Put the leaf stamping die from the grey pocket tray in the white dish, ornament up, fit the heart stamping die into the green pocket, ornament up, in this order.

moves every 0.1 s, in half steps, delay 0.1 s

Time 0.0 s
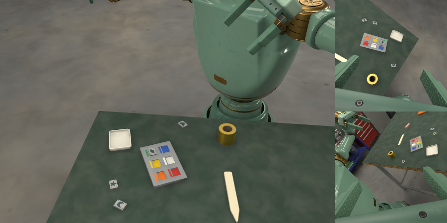C538 R456577499559540430419535452110e446605585 L539578416432573489471487595110e622587395

hold
L493506498
L482518495500500500491
L462534489500500497500
R501498501 L447550484500500492487
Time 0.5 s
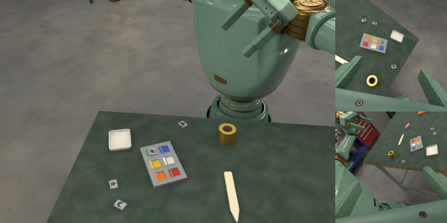C538 R456577498559540430419535452110e446605585 L536581415432573489471487595101e622588394

L434562479501500486500
L429566479501500480486
L427568478501500477500
L426570476501500477487
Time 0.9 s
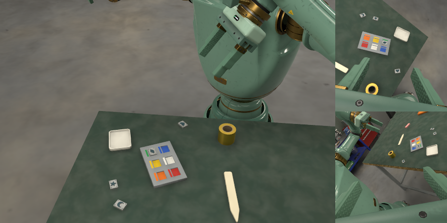C538 R456577499559540430419535452110e446605585 L522594411442581490470490595074e610591392

L426570476499500479500
L426570476499500479488
L427570478501500477500
L427572478501500477500
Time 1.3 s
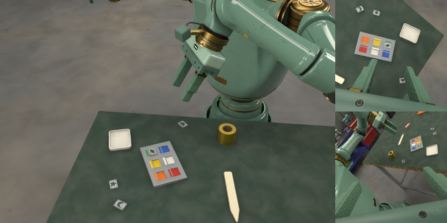C538 R456577499559540430419535452110e446605585 L505610405457590491469494595049e594593391

L431576479499500479500
L440582482499502479500
L454584486499502484500
L468586489499500490497
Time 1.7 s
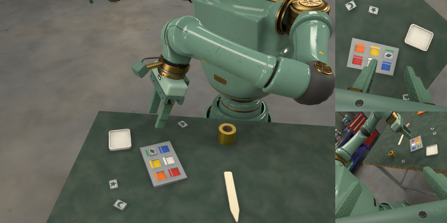C538 R456577499559540430419535452110e446605585 L491627401472596492469499595049e577595394

L483572494499498496497
L494550497499500499500
L499526499
L500510500
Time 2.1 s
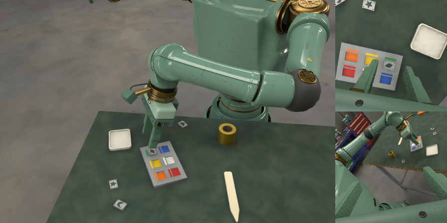C538 R456577499559540430419535452110e446605585 L488640400476597492469500595046e572601396

hold
hold
L501498501
hold
hold
L501498501
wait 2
L501500501500500500495
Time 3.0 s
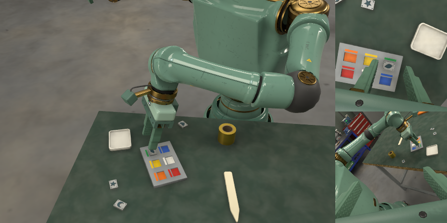C538 R456577499559540430419535452110e446605585 L488641400475597492469500595046e572602396

L503512500
L501526499500500500487
L501534499
L500536500
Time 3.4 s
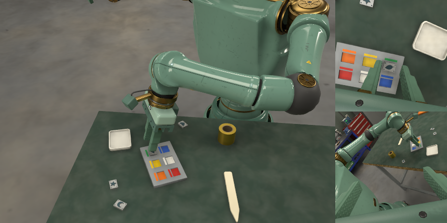C538 R456577499559540430419535452110e446605585 L488645400476597492469500595033e573603396

L501528501
L501514501
hold
L500500500
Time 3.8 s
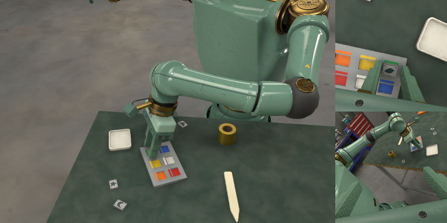C538 R456577499559540430419535452110e446605585 L488650400476597492469500595033e573607397

L500500500500500500487
hold
hold
hold
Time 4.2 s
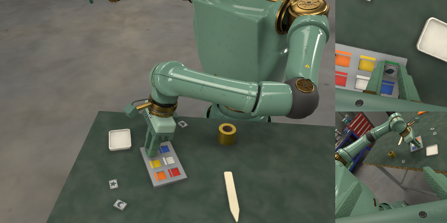C538 R456577499559540430419535452110e446605585 L488650400476597492469500595024e573607397

hold
L501498501500500500495
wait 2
L500484500e499500501
L496468501500498500500
L480456513500496500500
L459454524500494500500
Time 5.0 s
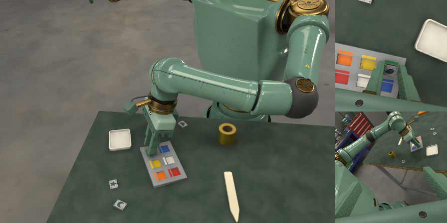C538 R456577499559540430419535452110e446605585 L488647400476597492469500595024e572606397

L438468536500492500500
L423488544499490501500e424478535
L426508541499492501500e431486540
L439518535500494503500
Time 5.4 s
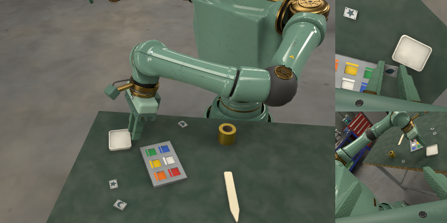C538 R456577499559540430419535452110e446605585 L475641407477597491463500593024e559601402

L464522523
L485526511
L496516501
hold
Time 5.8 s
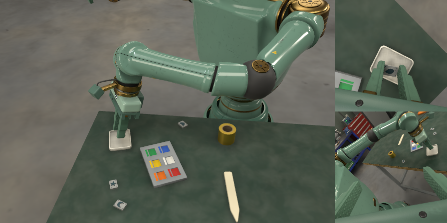C538 R456577499559540430419535452110e446605585 L466645412476597490461500592024e551602408

L501500501
hold
hold
hold
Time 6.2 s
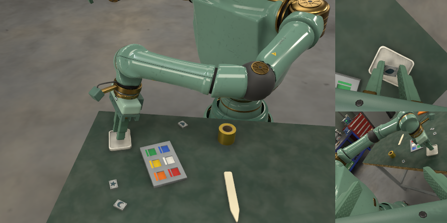C538 R456577499559540430419535452110e446605585 L466646412476597490461500592024e551602408

L500510503
L500520506
L498520504
L500512503
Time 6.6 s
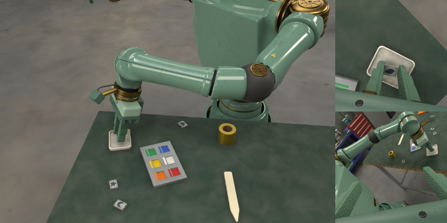C538 R456577499559540430419535452110e446605585 L466649413476597490461500592024e551604409

L501506501
L501502501500500500510
L501498501500500500505
L501498501
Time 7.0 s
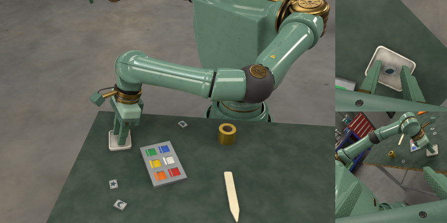C538 R456577499559540430419535452110e446605585 L466651413476597490461500592034e551605409

hold
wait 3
L501484499
L504468502
L521456508500496500500
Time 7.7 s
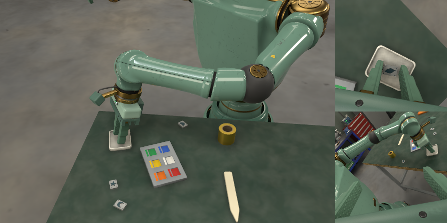C538 R456577499559540430419535452110e446605585 L466649413476597490461500592029e551604409

L541452514500494500503
L566466524500490500500
L584484531500486497506
L591496533500484497500
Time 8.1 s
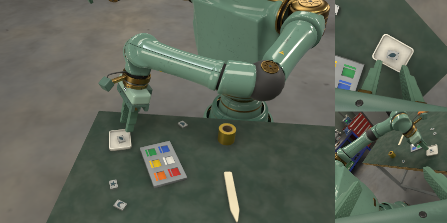C538 R456577499559540430419535452110e446605585 L472641415476596489458500591032e557600404

L592500534501484499507
L594500533501484499500
L594500533501486499500e552486476
L584506531501490499500e549484479
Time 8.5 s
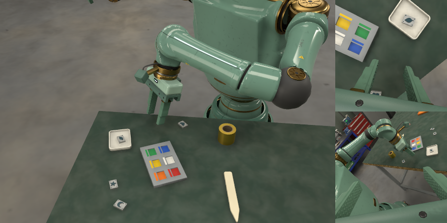C538 R456577499559540430419535452110e446605585 L491640422477596486448500585045e569601397

L571510527501494499500e540496487
L546516517
L525518509500498497500
L510512505
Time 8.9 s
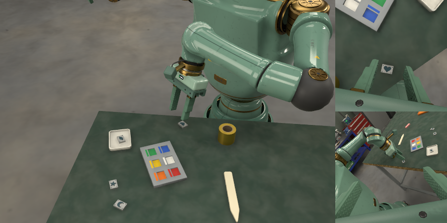C538 R456577499559540430419535452110e446605585 L508642428478596485443500582045e578600394

L503504503
hold
hold
L503512500501500501496
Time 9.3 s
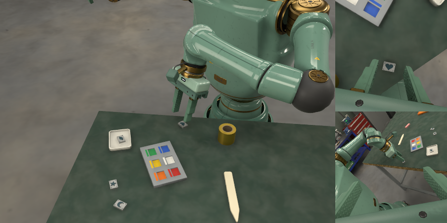C538 R456577499559540430419535452110e446605585 L509644429479597485442501581045e578600394

L503524500501500501488
L503528500
L501528499
L501522499
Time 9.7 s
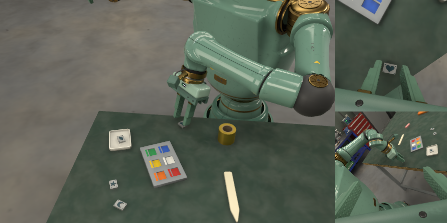C538 R456577499559540430419535452110e446605585 L509649429479597485442500581033e580603394

L501512499
L501504501
hold
hold
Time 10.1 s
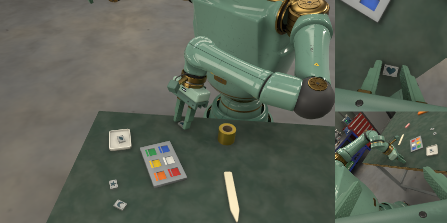C538 R456577499559540430419535452110e446605585 L509652428479597485442500581033e580605395

L500500500500500500487
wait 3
L501498501500500500495
hold
hold
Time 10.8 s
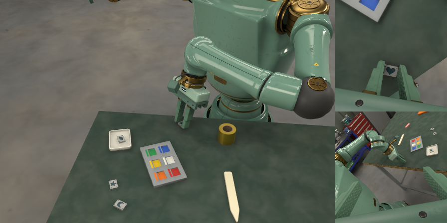C538 R456577499559540430419535452110e446605585 L509652428479597485442500581024e580605395

hold
L500486500
L497470497
L491454487503506500500
L480448472507512499500
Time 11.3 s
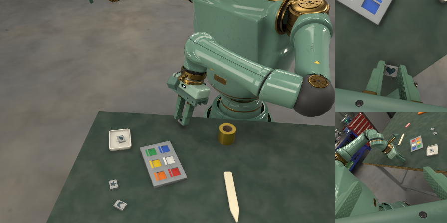C538 R456577499559540430419535452110e446605585 L509648428479597486442500582024e580603394

L465462451511518498500
L453480435511522498500
L446494427511522498500
L446498427510522499500
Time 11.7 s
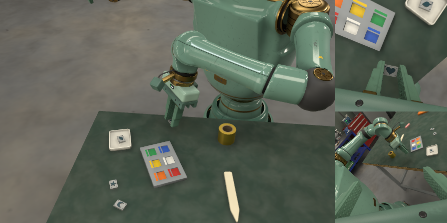C538 R456577499559540430419535452110e446605585 L501641417480598497455494589024e580599394

L449506430511522500500
L454514436508518500500
L466522452506510500500
L480528472500504500500
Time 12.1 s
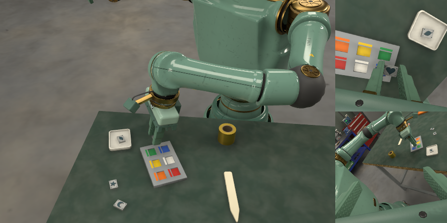C538 R456577499559540430419535452110e446605585 L490643402481598508468486594024e573598395

L492524488
L497516497499500501500
hold
L503502500
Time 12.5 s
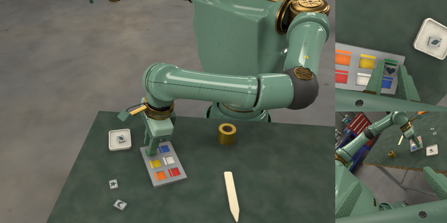C538 R456577499559540430419535452110e446605585 L488647400481598508469486594024e571600397

hold
hold
L500502503
L500508503500502500500
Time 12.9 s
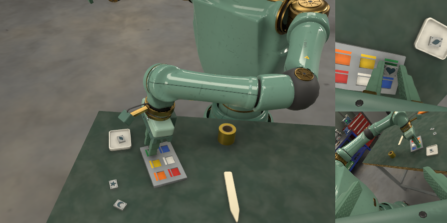C538 R456577499559540430419535452110e446605585 L488647400481598508469486594024e571600396

L499508501
L500506500
L500504500
L501502499
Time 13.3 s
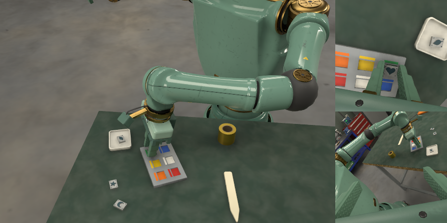C538 R456577499559540430419535452110e446605585 L488649400481598508469486594024e571601397

L501500499497500500500
L500500500494500503500
L500500500490500504500
L500502500486500505500
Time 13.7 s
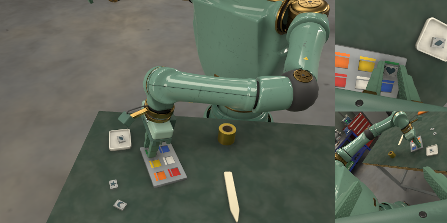C538 R456577499559540430419535452110e446605585 L488650400480598506469488594024e571601397

L501502501484500506500
L503502503486500505500
L501500501490500504500
L501500501494500503500
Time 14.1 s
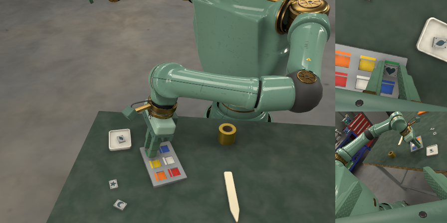C538 R456577499559540430419535452110e446605585 L488650400476597494470498595024e573602396

hold
hold
hold
L500500500500500500510
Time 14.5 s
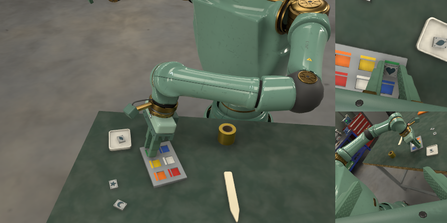C538 R456577499559540430419535452110e446605585 L488650400475597493470499595024e574602396

L500498500
hold
L500496500
L501486501
L501474501500500500506
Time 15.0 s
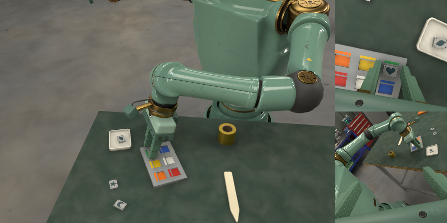C538 R456577499559540430419535452110e446605585 L488650400475597493469499595034e574602396

L506456503
L511440503500500500514
L522428506
L532424511500500500506
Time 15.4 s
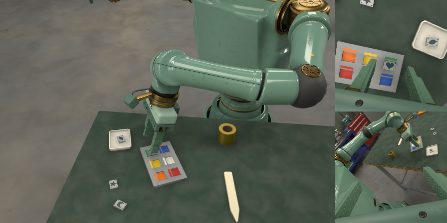C538 R456577499559540430419535452110e446605585 L489641400475597493470499595054e574597395

L536432513
L536446513
L528462510
L520476506
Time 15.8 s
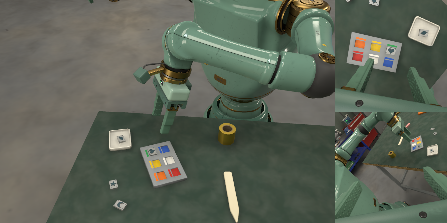C538 R456577499559540430419535452110e446605585 L496627403475596492470499595060e580589393

hold
L504496502
hold
hold
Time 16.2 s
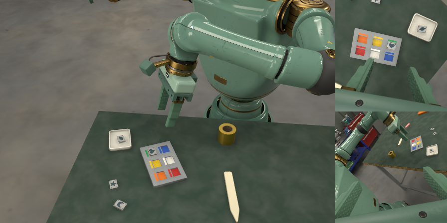C538 R456577499559540430419535452110e446605585 L498624403475597493470499595060e582587393

hold
hold
hold
hold
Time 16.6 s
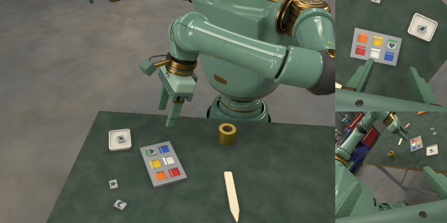C538 R456577499559540430419535452110e446605585 L499624403475597493470499595060e582587393

hold
hold
hold
hold
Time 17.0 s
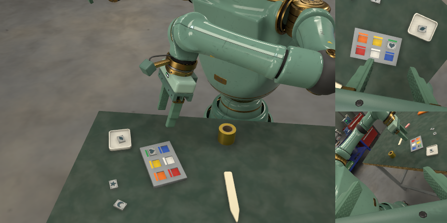C538 R456577499559540430419535452110e446605585 L499624403475597493470499595060e582587393

done
